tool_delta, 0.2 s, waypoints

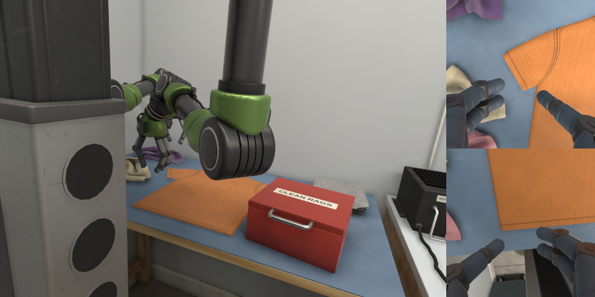R -193 262 758, 0 100 0, 92 0 -40, 40, tips 0 -29 145, 12 28 147, -12 28 147. L -178 252 1056, 0 100 0, 92 0 -40, 40, tips 0 29 145, 12 -28 147, -12 -28 147. Base. Camera 397, 2 25 97, 100 -7 0

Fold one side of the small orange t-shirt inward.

R500500527500501499501t500500500i500500500m500500500 L500500527500500501501t500500500i500500500m500500500 B500500500
